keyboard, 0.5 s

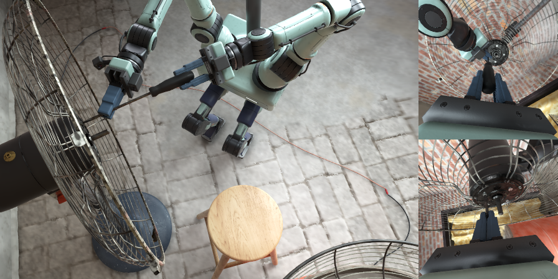R -239 710 395, -30 2 -95, 2 100 1, 6. L -63 705 484, -89 2 -46, 38 61 -70, 26. Camera 1775, 0 91 42, 100 -1 0

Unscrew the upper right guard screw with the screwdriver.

R> x6 L> i57 q2 j29 x26
